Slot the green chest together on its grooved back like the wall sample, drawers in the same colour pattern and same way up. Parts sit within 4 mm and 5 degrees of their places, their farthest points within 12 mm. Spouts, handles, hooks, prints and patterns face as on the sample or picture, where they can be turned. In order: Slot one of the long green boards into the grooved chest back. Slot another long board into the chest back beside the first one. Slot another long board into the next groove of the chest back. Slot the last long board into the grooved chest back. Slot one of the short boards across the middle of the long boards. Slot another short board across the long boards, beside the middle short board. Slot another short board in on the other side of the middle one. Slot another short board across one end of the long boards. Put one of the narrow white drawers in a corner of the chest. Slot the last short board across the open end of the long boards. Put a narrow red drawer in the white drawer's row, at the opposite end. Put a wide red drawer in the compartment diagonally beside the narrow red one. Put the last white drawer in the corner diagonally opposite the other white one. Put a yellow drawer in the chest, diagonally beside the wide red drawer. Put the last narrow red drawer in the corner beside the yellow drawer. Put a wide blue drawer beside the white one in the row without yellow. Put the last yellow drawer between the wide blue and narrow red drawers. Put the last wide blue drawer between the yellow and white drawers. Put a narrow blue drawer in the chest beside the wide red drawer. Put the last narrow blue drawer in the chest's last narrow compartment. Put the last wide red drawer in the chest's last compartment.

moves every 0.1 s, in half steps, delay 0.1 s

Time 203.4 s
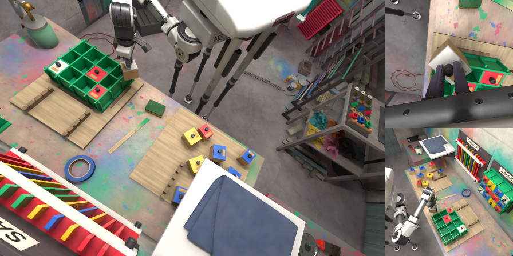C566 R467667385500600501493501400017e465632471

R466504519500458500500e513504517
R467502517500458500500e519490518
R467502517500458500500e512500514
R465504516500458500500e509504512
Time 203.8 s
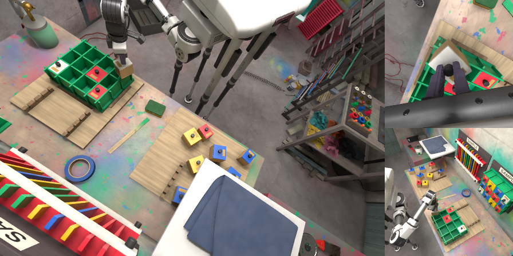C566 R460667388501600500522500402017e467633475

R467508517500460500500e511502513
R473510514500466500500e510500511
R481512509501476503500
R491510504501486503500
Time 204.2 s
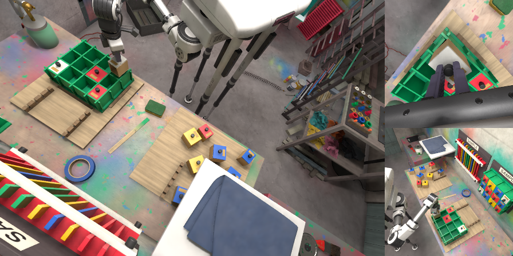C566 R454669391500600500546500411017e470633477

R496504502500494500500
R500500500
hold
hold
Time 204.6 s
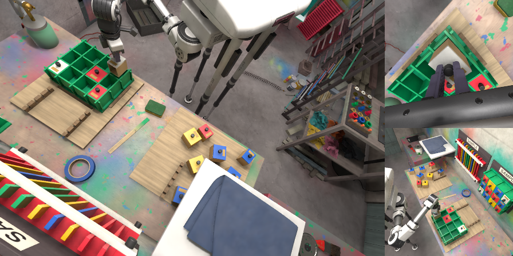C566 R453670392500600500550500413017e469635477

R498508499
R498514499502500501500
R498516499
R500512500
R500512500
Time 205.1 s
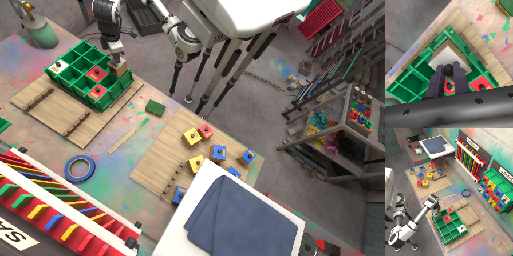C566 R453672391499600501550501413017e469636477

R500512500
R500508500
hold
hold
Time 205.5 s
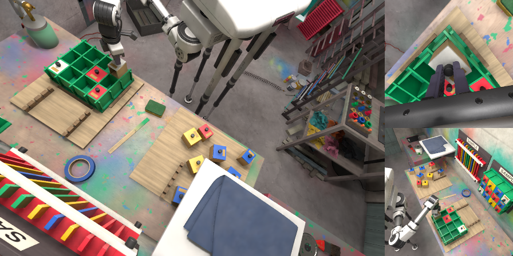C566 R453674391500600501550501413017e468637477

R500508500
R500520500
R500538500
R500550500
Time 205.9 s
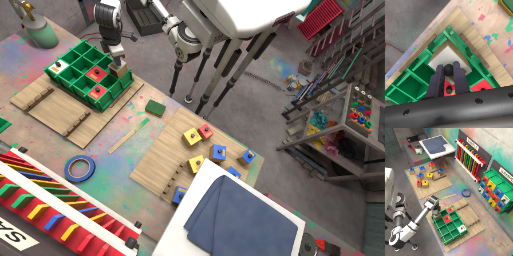C566 R453677391499600501550501413017e468638478

R500558500
R500556500
R500544500
R499530502e501510505
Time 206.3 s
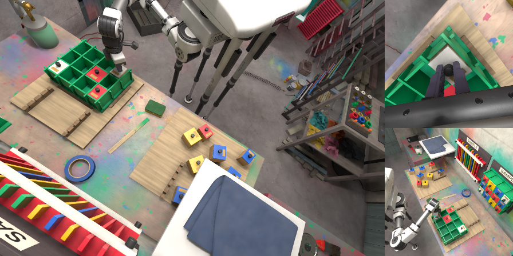C566 R453688391500600501550501413017e467643479

R500514500e502500504
hold
hold
R500504500
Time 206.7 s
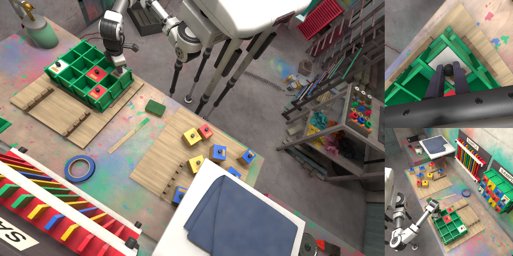C566 R453690391499600500549501413017e468644480

hold
R500502500500500500514
hold
hold
hold
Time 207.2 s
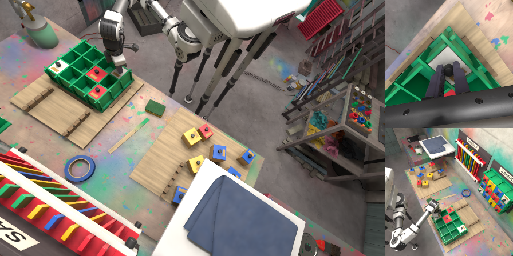C566 R453690391499600500549500413017e468644480

hold
hold
R500498500
hold
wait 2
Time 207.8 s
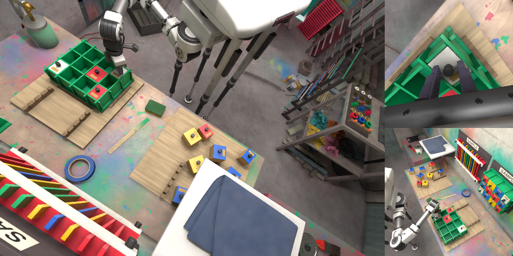C566 R453690391499600500550501413031e468644480

R500488500
R503476499
R508468495
R515470486500500500506
R538478467
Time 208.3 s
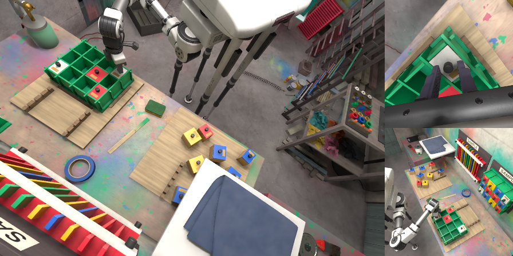C566 R454686391499600500550501413031e468642479

R561488448500498500500
R581496434
R587500426500496500500e464458430
R592500422e464450419
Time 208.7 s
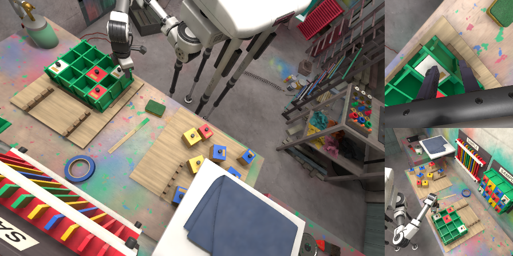C566 R464683382499600501550501414037e463637472

R595500421498498499500e462458406
R595500421499498497500e450486392
R594500423499496497500e444510374
R592500422e450510364
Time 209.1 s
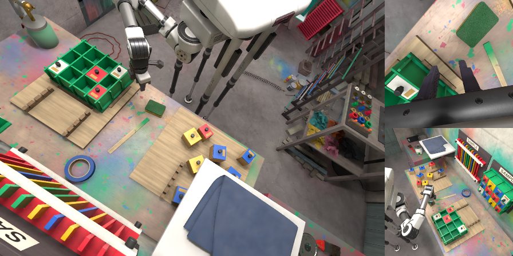C566 R483683367499600501552501414037e455629453

R595500421498498499500e463506358
R595500421498498499500e479500353
R594500423498496499500e490508351
R592500422e504506351
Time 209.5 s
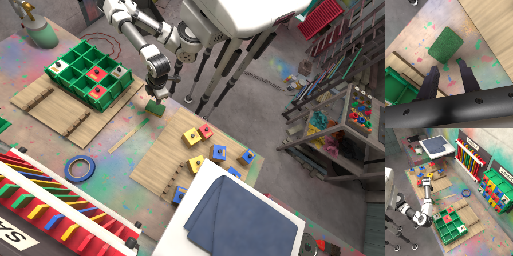C566 R502683352500600501553501415037e448630424

R594500423498496499500e520496359
R594500423e531502360
R593500425e539512363
R594502423498498499500
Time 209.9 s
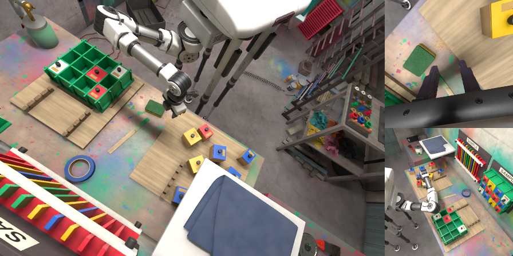C566 R520683337500600501555501417037e451630395

R593504425498496499500
R585508430
R572512440498498499500e554510416
R550516458e535528437
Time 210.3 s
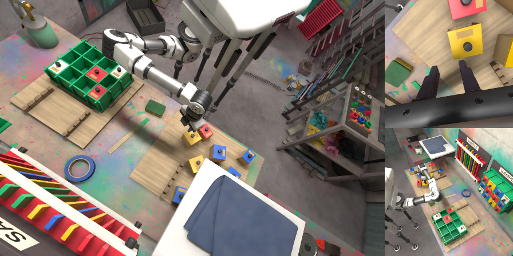C566 R539684323500600501557500418037e462630371

R529518475e513536461
R511514490e503524483
hold
hold
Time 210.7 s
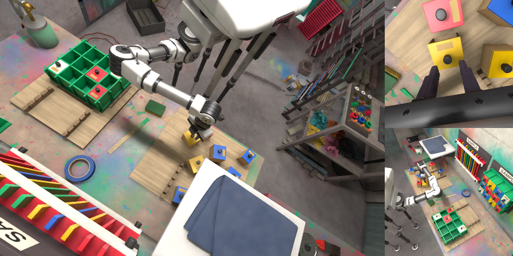C566 R546687317501600500557500418037e467636362

hold
hold
R501508503
R501518503
R500534504
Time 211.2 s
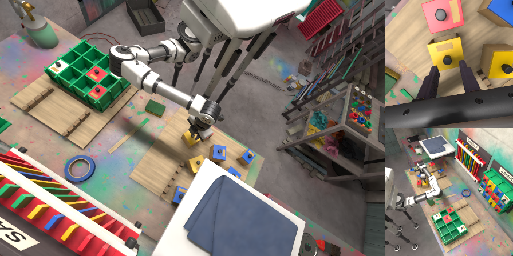C566 R546688317501600500557500418037e467636362

R501542503
R501538503
R502526501500498500464
R502514501
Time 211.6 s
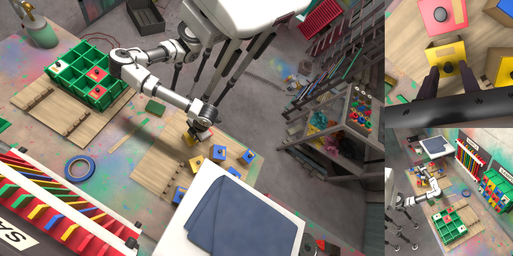C566 R546695317501600500557500418037e466639361

R500508500
hold
hold
hold
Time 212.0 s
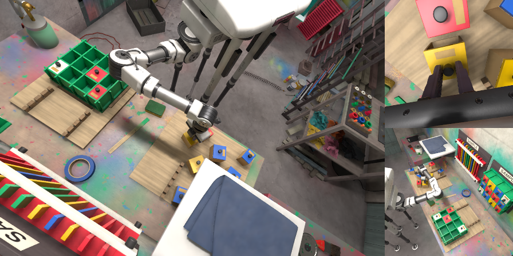C566 R546697317501600500558500418018e466640361

hold
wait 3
R500486500
R499474502
R499462502498502499500
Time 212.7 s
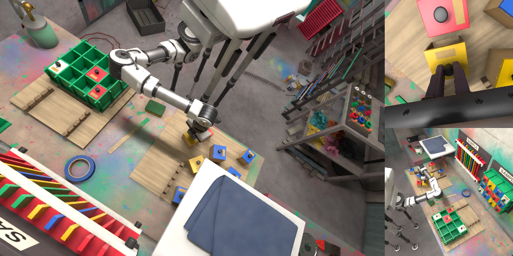C566 R546695317501600500558500418017e466640361

R494458506500504500500
R479460516500514500500
R460468528500524500500
R445472542500534500500
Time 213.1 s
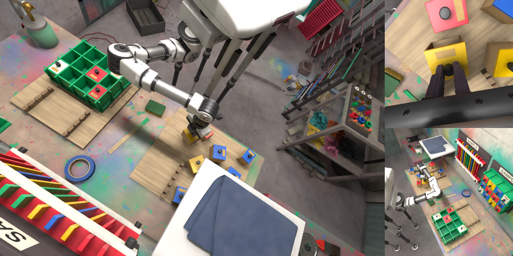C566 R544688320501600500552499415017e466636364

R438472547500540500500
R434472549500542500500
R434472549502542501500
R434472549502540501500
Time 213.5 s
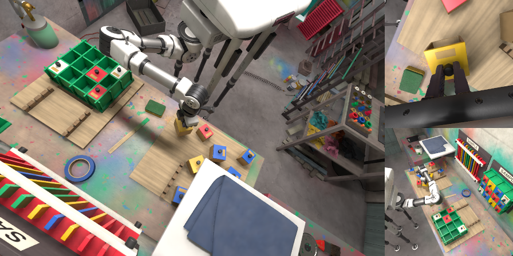C566 R531682329501600499528499404017e457632378

R434472549502540501500
R433474551501542498500
R433474551501542498500
R434474549500542500500
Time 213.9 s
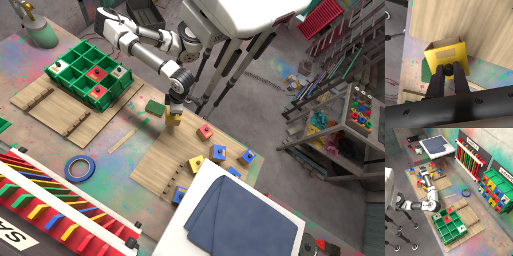C566 R518677338501600499499499400017e451630396

R434474549502540501500
R434474549502540501500
R434474549502542501500
R434474549500542500500
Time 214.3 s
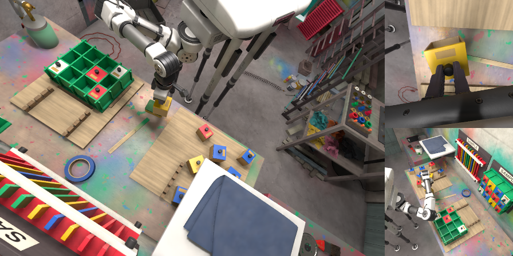C566 R505672348501600500471500404017e448629415

R434476549500542500500
R433478551500540500500
R433480551502540501500
R436482550502540501500
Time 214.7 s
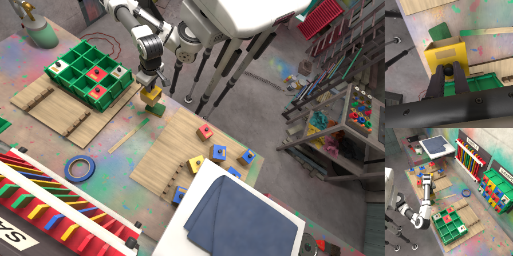C566 R491667358501600499445500416017e449630434

R436486550502542501500
R434490549500542500500
R434490549500542500500
R434492549500542500500
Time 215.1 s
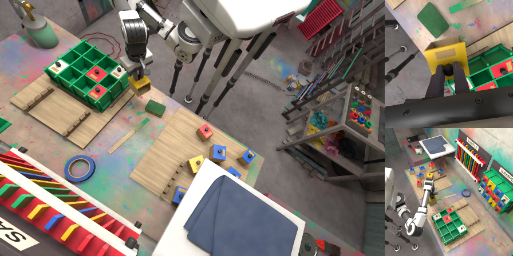C566 R478664368501600499424500435017e453631449

R436494550502540501500
R433498551502540501500
R433500551502542501500e534500557
R433500551500542500500e549478559
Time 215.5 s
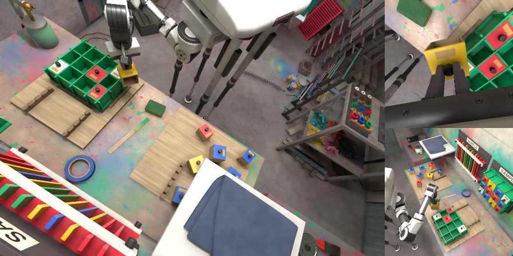C566 R465663377501600500409500459017e458633462

R436500550500542500500e553470552
R436500550500542500500e543480541
R436500550500540500500
R434500549502540501500
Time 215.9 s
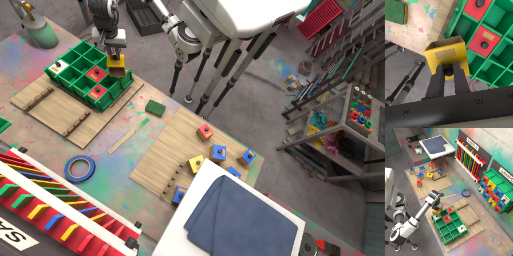C566 R452663387501600500401501488017e467630472

R436500550502542501500
R436500550502542501500
R435502552500540500500
R435504552500540500500
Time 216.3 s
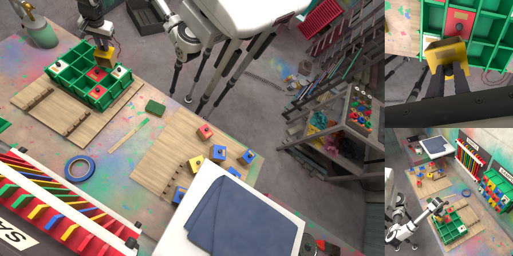C566 R439663397501600500401501516017e472630477

R436508550501542503500
R438516547501540503500
R444524544502536501500
R461528531500524500500
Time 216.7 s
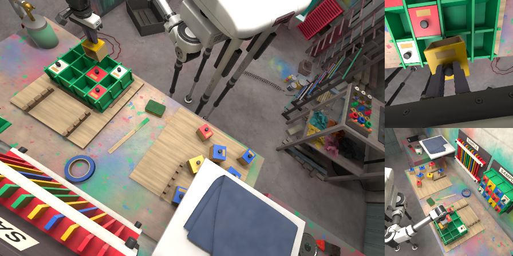C566 R426666407501600500410501543017e474630480

R479526516500514500500
R492516505
hold
hold
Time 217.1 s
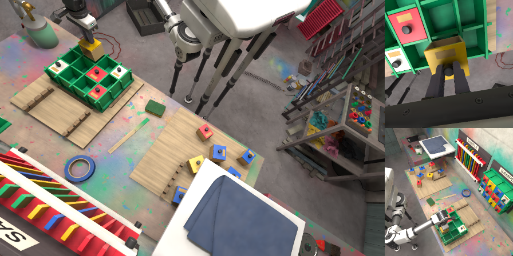C566 R422670410501600500414501551017e474632481

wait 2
R501508498501498503500
R499516497
R499518497
R498514499
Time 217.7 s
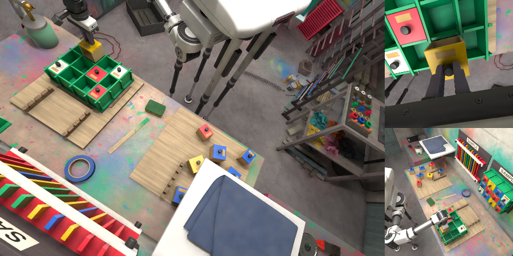C566 R422672410500600500413500550017e474632481

R500512500
R500510500
R500508500
hold
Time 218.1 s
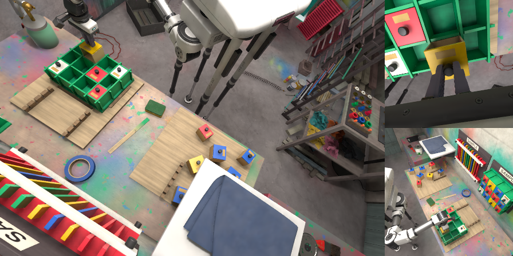C566 R422674410500600500413500550017e474634481

hold
hold
R500508500
R500518500
R500536500
